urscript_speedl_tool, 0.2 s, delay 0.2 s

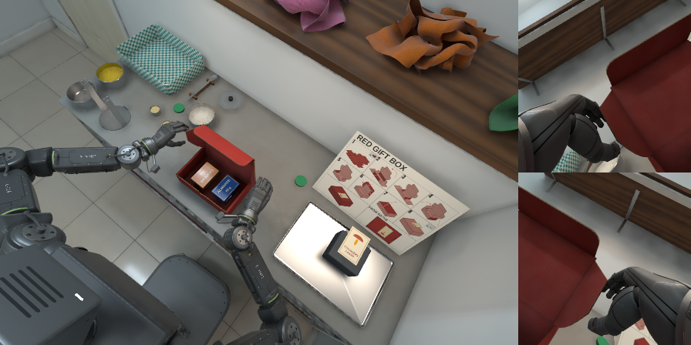R 63 801 302, 18 71 68, 42 -68 60, 43, tips 12 12 105, 18 69 105, 3 67 105, -11 67 102, -23 69 92. L -202 803 491, 60 69 41, -42 71 -57, 36, tips 13 -15 104, 18 -65 105, 3 -64 106, -10 -64 102, -23 -66 92. Base. Camera 967, 8 91 41, 100 -8 0

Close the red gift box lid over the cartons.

speedl(in_tool([0.006, 0.053, -0.004, 0.66, 0.13, 0.01]), a=5) # right
rq_move(121) # right
set_thumb([0.000, 0.000, 0.000]) # right
set_index([0.000, 0.000, 0.000]) # right
set_middle([0.000, 0.000, 0.000]) # right
set_ring([0.000, 0.000, 0.000]) # right
set_little([0.000, 0.000, 0.000]) # right
speedl(in_tool([0.000, -0.004, -0.002, 0.00, 0.00, 0.00]), a=5) # left
rq_move(140) # left
set_thumb([0.000, 0.000, 0.000]) # left
set_index([0.000, 0.000, 0.000]) # left
set_middle([0.000, 0.000, 0.000]) # left
set_ring([0.000, 0.000, 0.000]) # left
set_little([0.000, 0.000, 0.000]) # left
set_base([0.000, 0.000, 0.00])
